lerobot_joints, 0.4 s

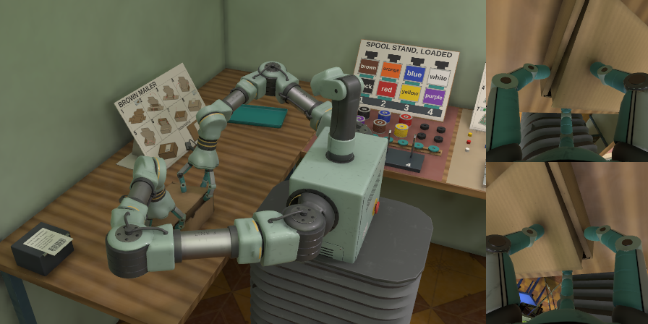R joints 105 32 -104 112 -107 76 24, 476 -66 893, 12 24 -96, -81 -53 -24, 66, tips 0 -44 146, 31 18 146, -36 22 147. L joints 95 42 -91 112 -113 89 6, 482 128 892, 11 -25 -96, 78 -58 24, 65, tips 0 44 146, 31 -17 145, -36 -22 146. Torso joints 267. Base. Camera -210 1035 1817, 36 -76 -54, -91 -43 -1
{"right_j1.pos": 104.6, "right_j2.pos": 31.9, "right_j3.pos": -104.1, "right_j4.pos": 112.2, "right_j5.pos": -106.9, "right_j6.pos": 76.3, "right_j7.pos": 23.8, "right_grip.pos": 46, "right_thumb_x.pos": 0.0, "right_thumb_y.pos": -44.0, "right_thumb_z.pos": 146.0, "right_index_x.pos": 31.2, "right_index_y.pos": 17.6, "right_index_z.pos": 145.8, "right_middle_x.pos": -36.5, "right_middle_y.pos": 21.8, "right_middle_z.pos": 146.7, "left_j1.pos": 95.0, "left_j2.pos": 41.9, "left_j3.pos": -91.2, "left_j4.pos": 112.2, "left_j5.pos": -113.1, "left_j6.pos": 89.0, "left_j7.pos": 6.3, "left_grip.pos": 46, "left_thumb_x.pos": 0.0, "left_thumb_y.pos": 44.4, "left_thumb_z.pos": 145.8, "left_index_x.pos": 30.8, "left_index_y.pos": -17.4, "left_index_z.pos": 145.0, "left_middle_x.pos": -35.6, "left_middle_y.pos": -22.1, "left_middle_z.pos": 146.1, "t1.pos": 267.1, "forward.pos": 0.0, "left.pos": 0.0, "turn_left.pos": 0.0}

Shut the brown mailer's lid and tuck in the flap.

{"right_j1.pos": 108.8, "right_j2.pos": 15.1, "right_j3.pos": -112.3, "right_j4.pos": 90.7, "right_j5.pos": -93.9, "right_j6.pos": 97.5, "right_j7.pos": 1.7, "right_grip.pos": 41, "right_thumb_x.pos": 0.0, "right_thumb_y.pos": -40.2, "right_thumb_z.pos": 146.1, "right_index_x.pos": 32.8, "right_index_y.pos": 19.1, "right_index_z.pos": 145.7, "right_middle_x.pos": -33.6, "right_middle_y.pos": 19.4, "right_middle_z.pos": 145.7, "left_j1.pos": 103.2, "left_j2.pos": 24.9, "left_j3.pos": -103.8, "left_j4.pos": 94.0, "left_j5.pos": -107.7, "left_j6.pos": 109.3, "left_j7.pos": -8.9, "left_grip.pos": 41, "left_thumb_x.pos": 0.0, "left_thumb_y.pos": 40.7, "left_thumb_z.pos": 146.3, "left_index_x.pos": 32.5, "left_index_y.pos": -18.9, "left_index_z.pos": 145.9, "left_middle_x.pos": -33.8, "left_middle_y.pos": -19.5, "left_middle_z.pos": 145.8, "t1.pos": 266.8, "forward.pos": -0.1, "left.pos": 0.0, "turn_left.pos": 0.0}
